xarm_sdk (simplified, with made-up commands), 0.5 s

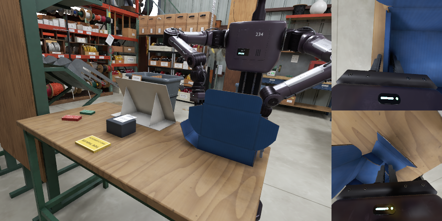R 439 -142 134, 13 14 -98, -69 -70 -19, 10. L 432 160 21, 37 11 -92, 0 -99 -11, 30. Base. Camera 1289 202 427, -81 -51 -29, -55 83 6
right.set_servo_cartesian([439.2, -141.6, 134.5, -169.1, 0.5, -44.6])
right.set_gripper_position(79)
left.set_servo_cartesian([432.0, 160.0, 20.8, -173.0, -21.9, -2.5])
left.set_gripper_position(235)
base.move(0.0, 0.0, 0.0)

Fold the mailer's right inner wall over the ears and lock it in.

right.set_servo_cartesian([437.7, -219.4, 128.7, -160.1, -11.3, -7.3])
right.set_gripper_position(2)
left.set_servo_cartesian([436.1, 156.1, 16.7, -180.1, -24.9, 1.7])
left.set_gripper_position(178)
base.move(0.1, 0.1, 0.0)
